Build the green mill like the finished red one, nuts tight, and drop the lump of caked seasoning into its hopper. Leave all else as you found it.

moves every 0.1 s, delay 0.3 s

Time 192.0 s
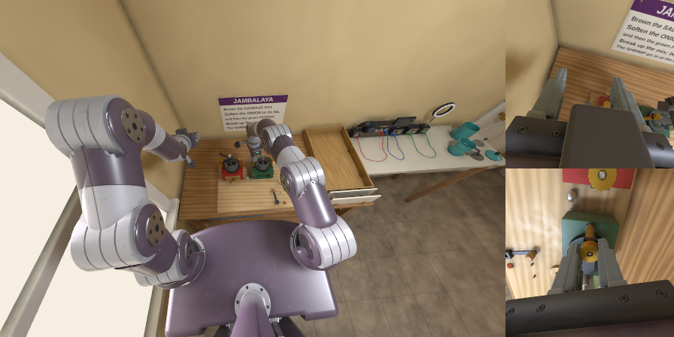C559 R505705391499600499486500599023e523605339 L434640375487558581599500516060e448547293

R502500499500556500500
R502500499500553499500
R502500499500534499500
hold
hold
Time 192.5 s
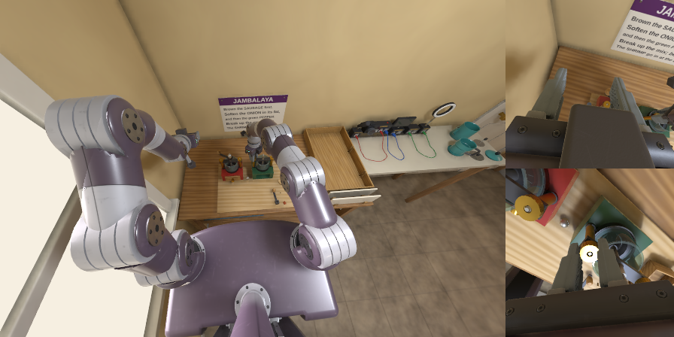C559 R505705391499600500576501565023e523605338 L434640375487558581599500516060e448547293

hold
R501500499500500500511
hold
R501499499
hold
R501498498501488500500
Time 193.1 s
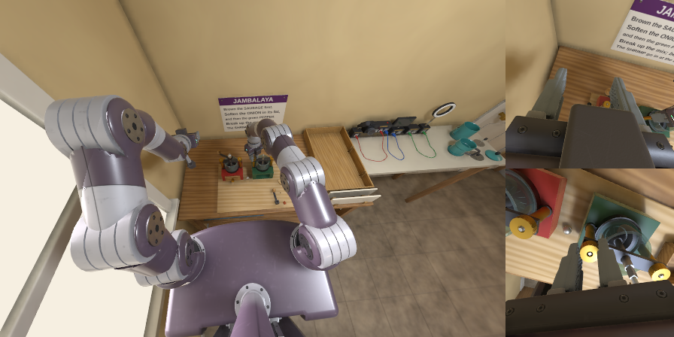C559 R505705391499600500583501556034e523605338 L434640375487558581599500516060e448547293

R500499498501466500500
R500499499500450500500
R501499499499445500500
R501499499500445500500
R501499499500444500500
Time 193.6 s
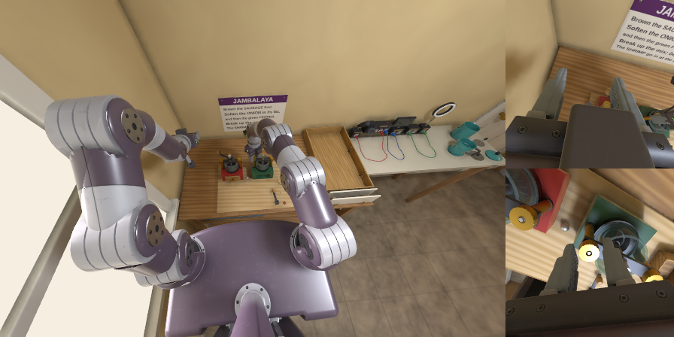C559 R505705391500600500560500580034e522605338 L434640375487558581599500516060e448547293

R501499499500445501500
R501499499500445501500
R501499499500444500500
R500499499500444500500
R500499499500444500500
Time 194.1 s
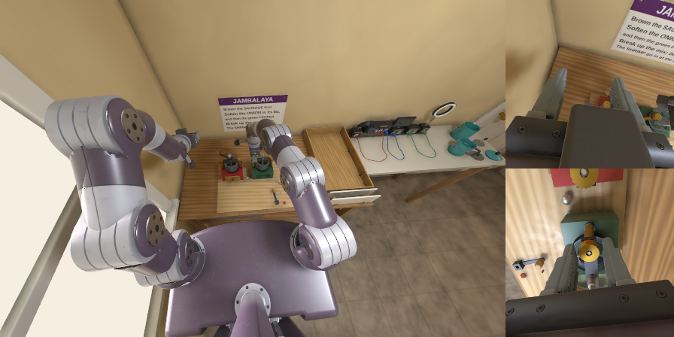C559 R506705391500600500465500594034e523605338 L434640375487558581599500516060e448547293

R501499499500445500500
R501499498500444500500
R501499498500444500500
R500498499500445500500
R500498499499445500500
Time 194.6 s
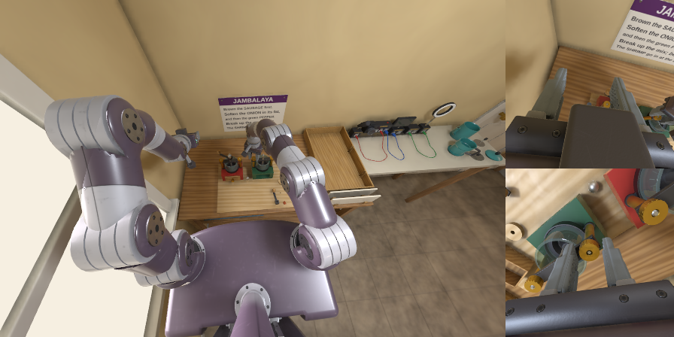C559 R505705391500600501402500518034e522605338 L434640375487558581599500516060e448547293

R501499499499445500500
R501500499500445500500
R501499499500444500500
R500499499500444500500
R500499499500445501500
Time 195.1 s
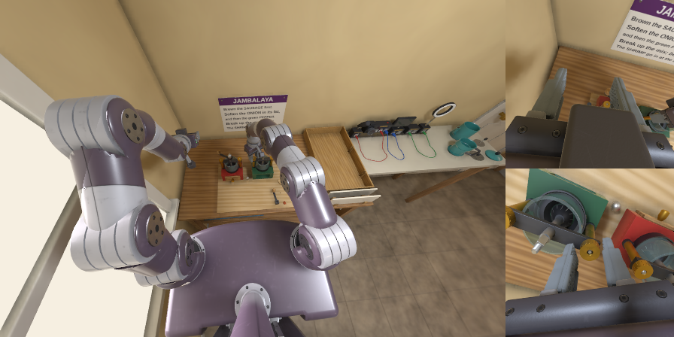C559 R505705391500600500433500426034e522605338 L434640375487558581599500516060e448547293

R501499499500444501500
R501498499500444500500
R501499498500444500500
R500499498500445500500
R500499499500445501500
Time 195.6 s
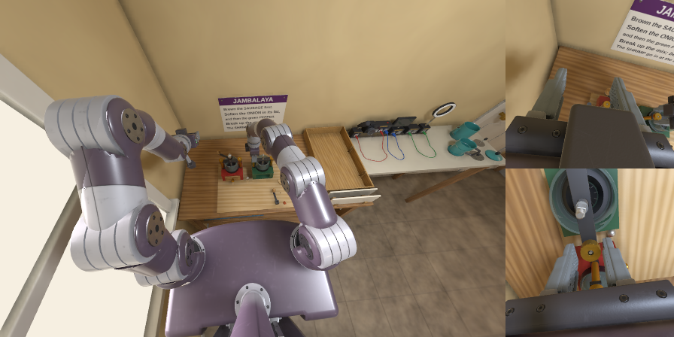C559 R506705391500600500529500404034e522605338 L434640375487558581599500516060e448547293

R500499499500445501500
R501499499500445500500
R501499499500456500476
R501499499500477501500
hold
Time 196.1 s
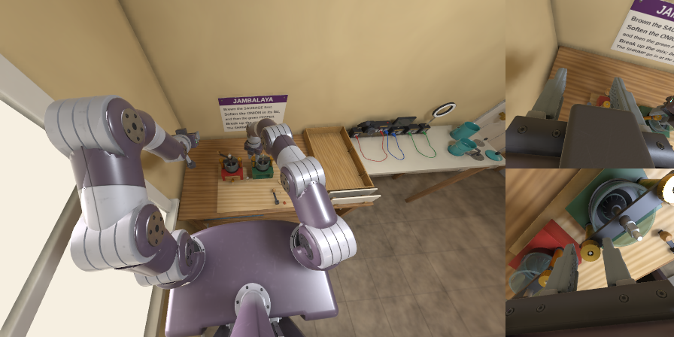C559 R505705391499600500596501473034e522605338 L434640375487558581599500516060e448547293

hold
R501499499501513500500
R501499499501534500500
R501499499500550500500
R500499499500555500500
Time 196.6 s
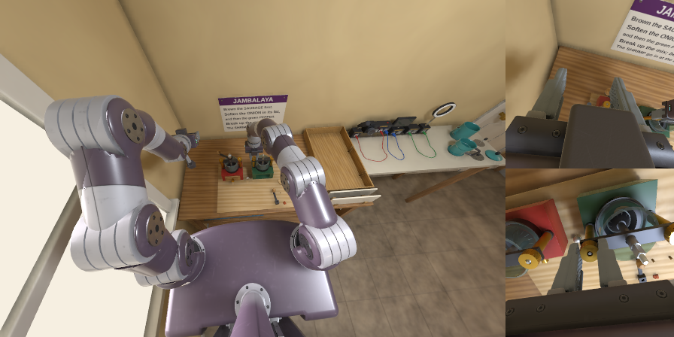C559 R505704391499600500600501502023e523604338 L434640375487558581599500516060e448547293

R500499499500555500500
R500499499500556500500
R500499499500557500500
R500499499500556499500
R500499499500555500500
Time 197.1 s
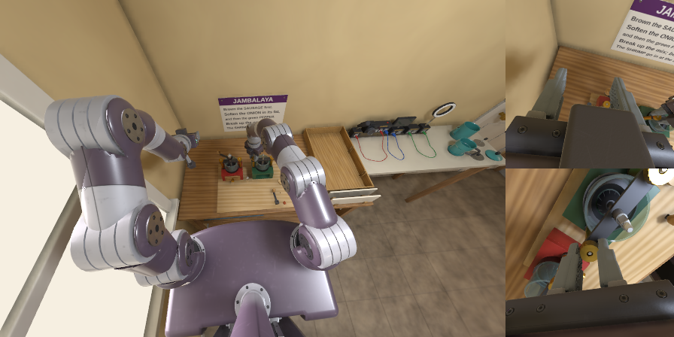C559 R505705391499600501563501422023e522604338 L434640375487558581599500516060e447547293

R500499499500555500500
R500499500500556500500
R500499500500555500500
R500499500501556500500
R500499500501556500500
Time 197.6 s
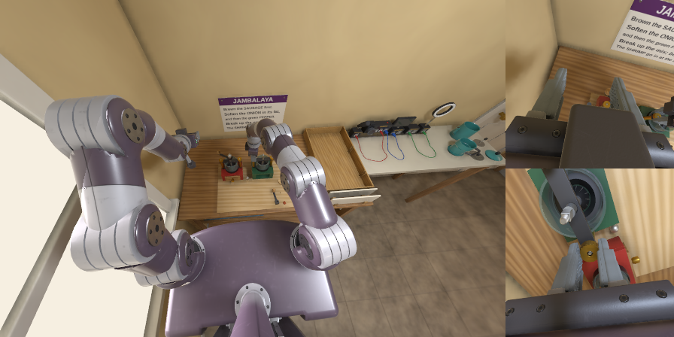C559 R505705391500600500466501406023e522605338 L434640375487558581599500516060e447547293

R500499500501556500500
R500499500501555500500
R501499500501556500500
R501499500500556500500
R501499500500555499500
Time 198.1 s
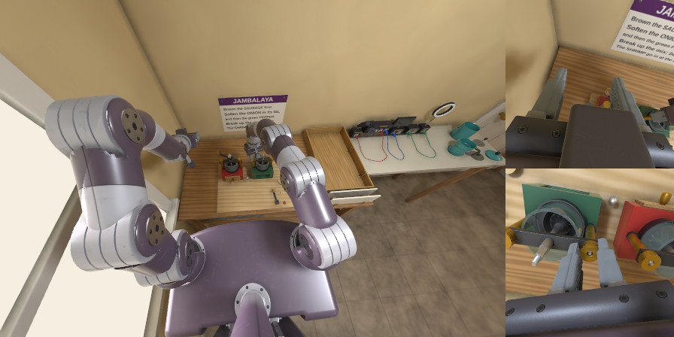C559 R505705391500600500402500480023e522605338 L434640375487558581599500516060e448547293

R501499500500555499500
R501499500501557499500
R501499500501556500500
R501499500501555500500
R502499500500555500500
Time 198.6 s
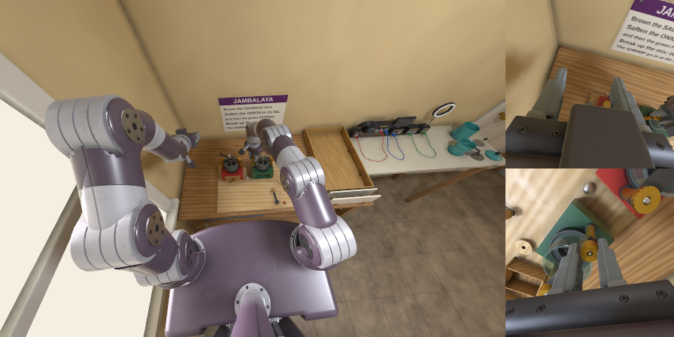C559 R505705391500600499432501573023e522605338 L434640375487558581599500516060e448547293

R502499500500557500500
R502499499501556499500
R502499499501556499500
R501499499500556499500
R501499499500544500500
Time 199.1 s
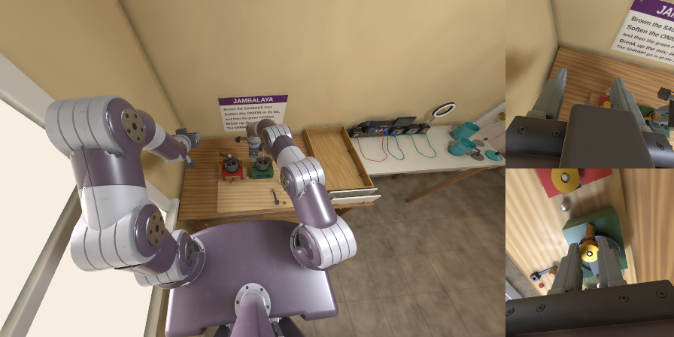C559 R505705391499600500527501596023e523605338 L434640375487558581599500516060e448547293

R501499499500522500500
hold
hold
R501499499500500500511
hold
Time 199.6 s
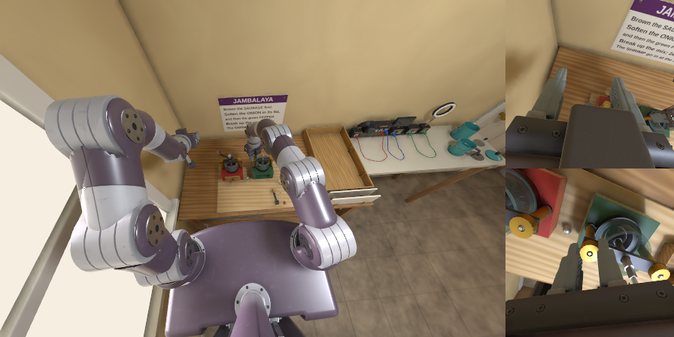C559 R505705391499600500583501556023e523605338 L434640375487558581599500516060e448547293

hold
hold
R501499498500496500500
R501499498500477500500
R501499499500457500500
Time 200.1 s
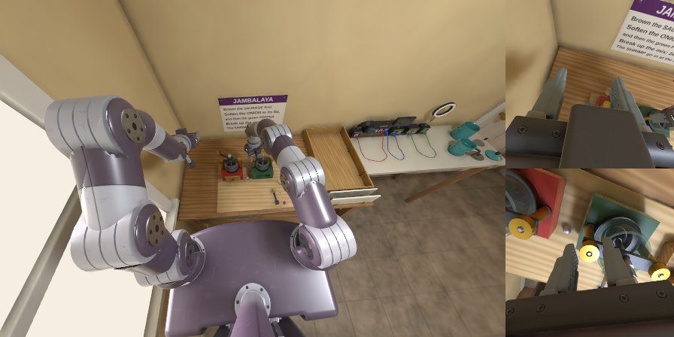C559 R505705391499600500583501556034e523605338 L434640375487558581599500516060e448547293

R500499499500447500500
R500499499500444501500
R501499498500445501500
R501499498500444500500
R501499499500444500500
